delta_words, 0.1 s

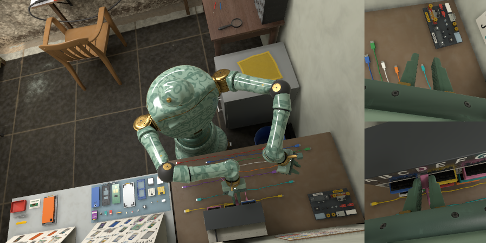R 18 1379 125, 9 78 -62, -99 0 -14, 14. L 319 1354 267, 61 76 -22, -33 0 -94, 25. Base. Camera 1577, -17 91 38, 98 18 0

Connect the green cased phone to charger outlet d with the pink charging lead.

R right 2 down 1 near 15 tipnear 1 close 14 L right 1 down 2 near 2 tipaway 0
